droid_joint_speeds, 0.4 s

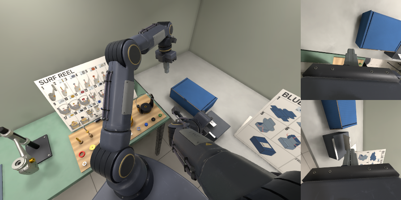R joints -88 42 -35 123 -71 49 43, 399 -12 169, 80 -30 -52, 48 -19 86, 0. L joints 8 45 2 50 -10 86 -16, 599 291 167, -4 -20 -98, -18 -96 21, 0. Torso joints 441. Base. Head 33 52. Camera 35 41 667, 52 33 -79, 54 -84 0

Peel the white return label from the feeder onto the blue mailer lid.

[0.32, 0.56, -0.04, -0.75, -0.09, -0.11, -0.14, 1.00, 0.00, 0.00, 0.00, 0.01, 0.00, 0.00, 0.00, 1.00, 0.001, 0.000, 0.000, 0.000, 0.00, 0.00]
